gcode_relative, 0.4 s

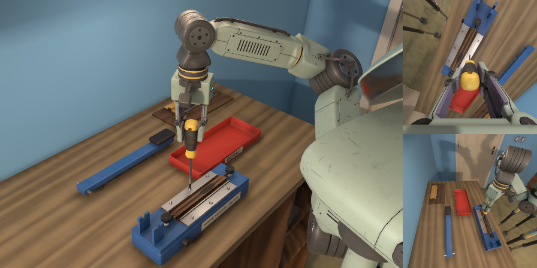R 580 131 246, 0 0 -100, 69 72 0, 31. Base. Camera -90 548 793, 68 -45 -57, -53 -85 4

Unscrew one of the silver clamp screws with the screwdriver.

G91 G1 X-0.4 Y1.1 Z-5.5 A0.0 B0.0 C29.6 S21.8
